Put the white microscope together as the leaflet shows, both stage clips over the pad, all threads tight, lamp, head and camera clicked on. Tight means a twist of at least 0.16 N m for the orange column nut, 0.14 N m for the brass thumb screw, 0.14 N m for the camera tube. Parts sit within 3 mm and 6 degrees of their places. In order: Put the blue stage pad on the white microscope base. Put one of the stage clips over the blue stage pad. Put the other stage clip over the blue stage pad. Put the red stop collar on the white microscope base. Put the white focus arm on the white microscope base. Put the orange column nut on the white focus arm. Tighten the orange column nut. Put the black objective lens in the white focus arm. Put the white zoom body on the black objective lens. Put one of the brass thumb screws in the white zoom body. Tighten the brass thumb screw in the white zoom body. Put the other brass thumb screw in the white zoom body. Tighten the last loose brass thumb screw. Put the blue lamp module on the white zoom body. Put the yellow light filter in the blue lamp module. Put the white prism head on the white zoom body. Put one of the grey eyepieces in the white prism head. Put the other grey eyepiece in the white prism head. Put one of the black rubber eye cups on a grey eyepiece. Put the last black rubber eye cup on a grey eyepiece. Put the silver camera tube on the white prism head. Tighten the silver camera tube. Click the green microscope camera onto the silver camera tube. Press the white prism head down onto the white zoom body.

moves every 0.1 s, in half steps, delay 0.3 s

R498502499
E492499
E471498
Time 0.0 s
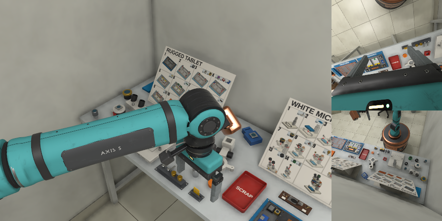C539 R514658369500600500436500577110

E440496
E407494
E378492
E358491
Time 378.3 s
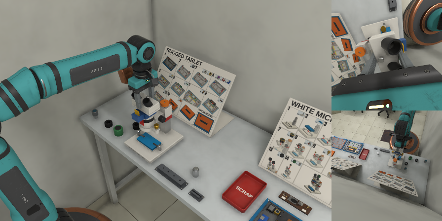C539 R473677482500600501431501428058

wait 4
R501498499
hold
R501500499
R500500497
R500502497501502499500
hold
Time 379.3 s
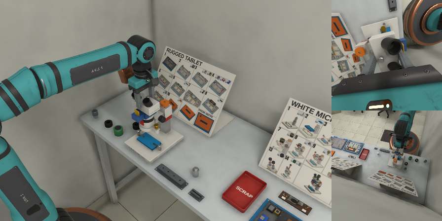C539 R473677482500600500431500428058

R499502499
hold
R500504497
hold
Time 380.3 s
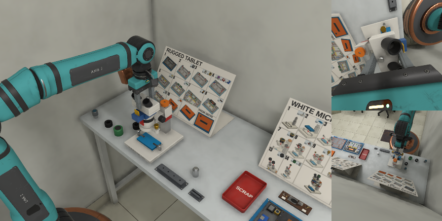C539 R473677482501600501430501428058

hold
R499504499
hold
R499506499
R500508497
R500510497
R500512497
hold
R501512499
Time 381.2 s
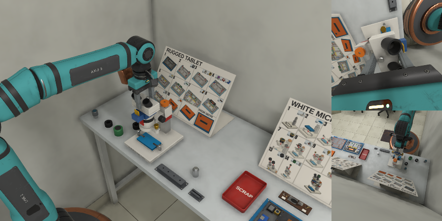C539 R473678482501600501430501428058

R501514499
hold
R501516499
hold
R501516499
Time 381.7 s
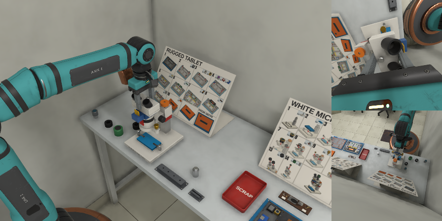C539 R473678482501600501430501428058

R501514499
R501514499
hold
hold
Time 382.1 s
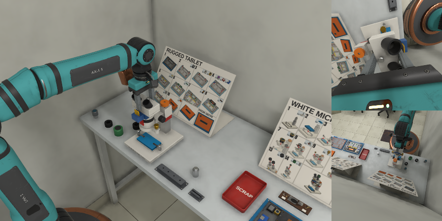C539 R473679482501600501430501428058

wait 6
R501512499
R500510500
R500508500
R500504500
R501502499
R501500499
R501498499
R500496497
R500494497
hold
hold
hold
hold
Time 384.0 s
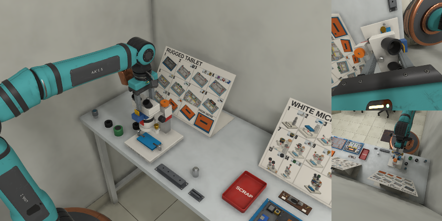C539 R473679482501600501430501428058

hold
hold
R500496497500500500514
R500496497500500500506
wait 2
R500502497
hold
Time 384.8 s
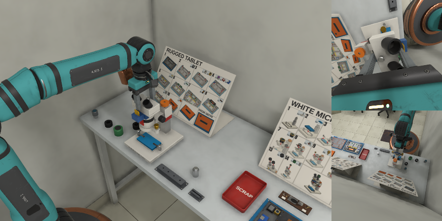C539 R473678482501600500430501428064

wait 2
R500496497
R500492497
R500488497
R499482496
R499470496
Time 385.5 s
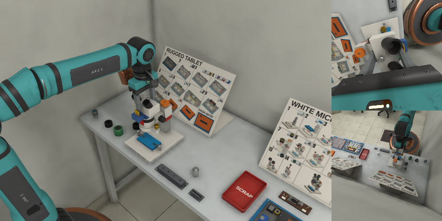C539 R473678482501600500430501428064

R499456499
R501442499
R500432500500500500482
R500434506
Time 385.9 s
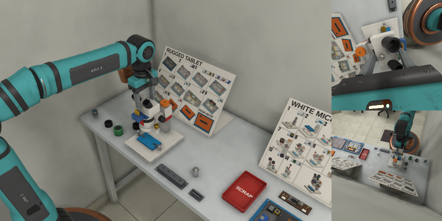C539 R473675482501600500430501428064

R496444516
R491466534
R487486552
R481502578
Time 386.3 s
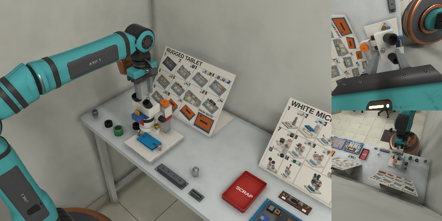C539 R473664483501600500430501428046

R478512597501498501500
R473526610
R473540613
R479564601501500501500
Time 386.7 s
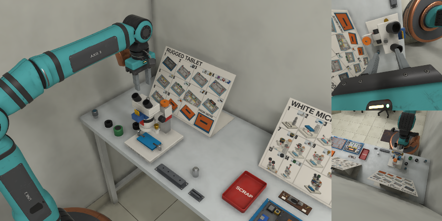C539 R471662493501600500430501428046

R487586585
R499606565
R506618550
R511624540
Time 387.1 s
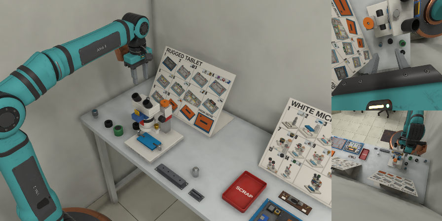C539 R467669511501600500431500428046

R514628537
R511628534
R507628530
R504618521500500500500
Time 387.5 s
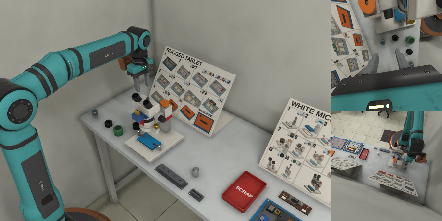C539 R468689520500600500430500428046

R503606514
R500590508
R499574504
R497554503
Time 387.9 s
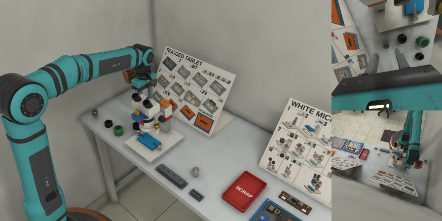C539 R469710526500600500430500428046

R497536500
R499518499
hold
R500502497
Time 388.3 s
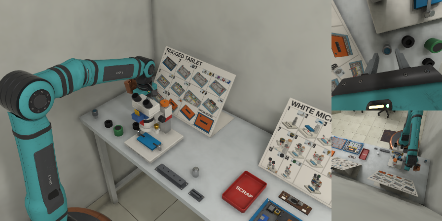C539 R469721527500600500430500428046

R500502497
hold
hold
hold
